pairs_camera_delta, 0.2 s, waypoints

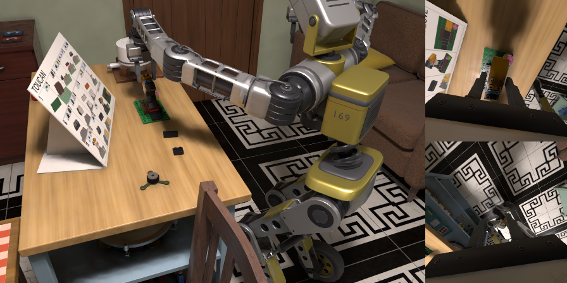R 326 -385 1403, -2 82 57, 100 0 4, 42. L -233 -226 1308, -2 82 58, 92 -20 32, 42. Base. Camera 1509, 2 -82 -57

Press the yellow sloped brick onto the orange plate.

R: position x=-1 y=+0 z=+0 | L: position x=+0 y=+0 z=+0 rotation rx=-0.8 ry=+0.0 rz=+0.0 | base forward=+0 left=+0 turn_left=+0.0
